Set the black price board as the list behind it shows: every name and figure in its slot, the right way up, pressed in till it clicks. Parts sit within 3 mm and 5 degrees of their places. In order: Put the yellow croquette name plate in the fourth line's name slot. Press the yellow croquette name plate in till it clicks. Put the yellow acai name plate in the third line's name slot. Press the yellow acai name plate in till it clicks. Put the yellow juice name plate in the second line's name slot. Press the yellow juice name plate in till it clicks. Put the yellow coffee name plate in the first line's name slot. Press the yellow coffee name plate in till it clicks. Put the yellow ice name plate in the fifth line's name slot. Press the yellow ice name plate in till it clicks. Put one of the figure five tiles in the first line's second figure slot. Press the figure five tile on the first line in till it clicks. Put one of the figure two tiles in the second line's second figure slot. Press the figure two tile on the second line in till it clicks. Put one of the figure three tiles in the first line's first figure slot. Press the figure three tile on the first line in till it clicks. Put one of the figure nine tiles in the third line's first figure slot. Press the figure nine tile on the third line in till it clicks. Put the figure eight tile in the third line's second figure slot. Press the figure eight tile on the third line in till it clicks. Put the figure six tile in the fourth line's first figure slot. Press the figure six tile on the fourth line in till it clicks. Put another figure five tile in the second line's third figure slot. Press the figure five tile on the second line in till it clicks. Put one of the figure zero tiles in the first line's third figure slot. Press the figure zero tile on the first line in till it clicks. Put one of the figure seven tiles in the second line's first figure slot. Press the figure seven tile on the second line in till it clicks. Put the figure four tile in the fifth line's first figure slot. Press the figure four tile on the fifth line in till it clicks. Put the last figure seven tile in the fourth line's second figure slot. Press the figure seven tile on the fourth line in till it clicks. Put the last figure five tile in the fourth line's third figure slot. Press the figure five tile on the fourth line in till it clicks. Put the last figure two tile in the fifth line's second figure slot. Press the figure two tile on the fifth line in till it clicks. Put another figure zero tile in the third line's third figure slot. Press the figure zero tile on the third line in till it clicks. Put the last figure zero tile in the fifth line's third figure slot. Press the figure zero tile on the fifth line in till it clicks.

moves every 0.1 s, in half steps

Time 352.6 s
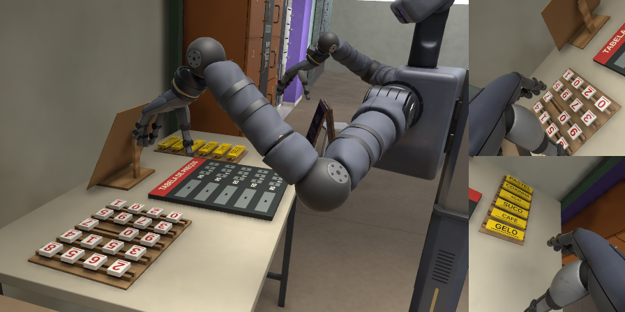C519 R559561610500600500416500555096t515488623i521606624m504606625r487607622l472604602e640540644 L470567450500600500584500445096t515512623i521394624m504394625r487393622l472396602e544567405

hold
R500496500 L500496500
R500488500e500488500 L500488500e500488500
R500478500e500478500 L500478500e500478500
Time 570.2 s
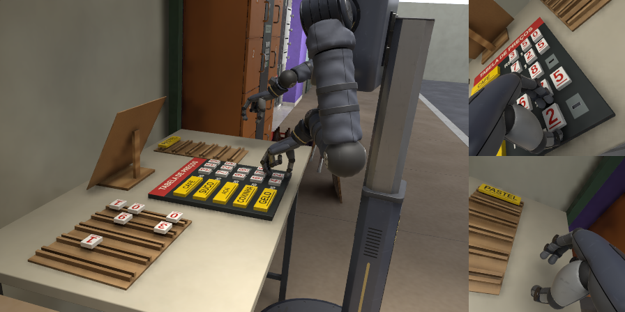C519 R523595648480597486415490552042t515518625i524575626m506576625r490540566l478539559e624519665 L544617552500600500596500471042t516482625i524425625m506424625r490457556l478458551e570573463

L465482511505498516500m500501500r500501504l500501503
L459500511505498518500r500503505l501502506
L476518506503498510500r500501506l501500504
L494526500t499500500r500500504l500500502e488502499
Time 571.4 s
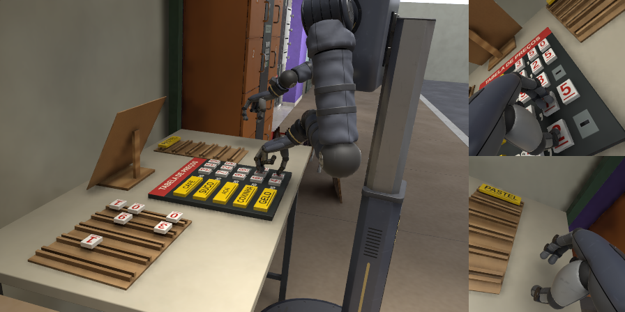C519 R524595647480597486415490552042t515518625i524575626m506576625r490540566l478539559e624519665 L538616554493600503596508473040t514480624i524425625m506425625r490460565l479461558e567574464

L485468483498492506500
L467450462500480504500t500501500
L453458439502468500500t498499499r500500501e502490476
L442478424502460498500e498490472
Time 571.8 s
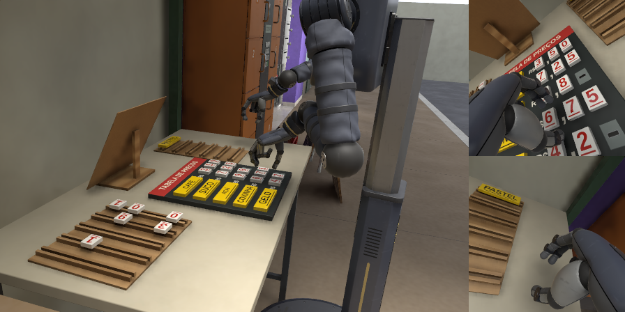C519 R523595648480597486415490552042t515518625i524575626m506576625r490540566l478539559e624519665 L531608546492600502599509486043t517483625i524425625m506425625r490460565l479461559e568572461

L433492417502456498500e500488472
L429498417500456498500e500490474
L429500417500456498500e498492478
L431500417500456498500e497494482
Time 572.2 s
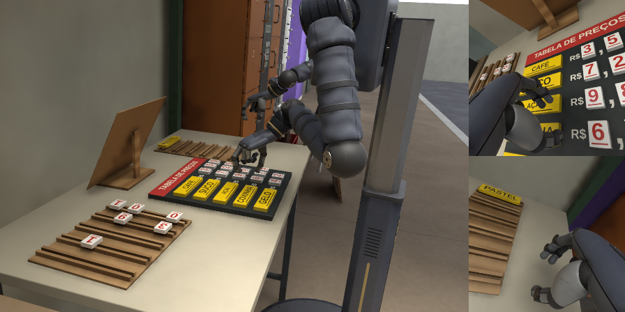C519 R523595648480597486415490552042t515518625i524575626m506576625r490540566l478539559e625519665 L516607528493600501598506519042t516482625i524425625m506425625r490460566l479461559e568570455

L431500417500456498500e495494488
L431502417500454498500e491496493
L431502417502454498500e490500497
L431500417502456498500e486504501
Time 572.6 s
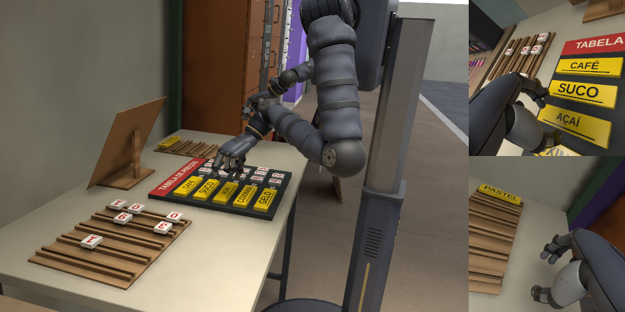C519 R523595648480597486415490552042t515518625i524575626m506576625r490540566l478539559e624519665 L501608510495600500586504551042t516482625i524425625m506425625r490460566l479461559e566569453

L431500417500456498500e482506505
L432500419500456498500e475508510
L431500417500456498500e471510514
L431502417500456498500e465510517
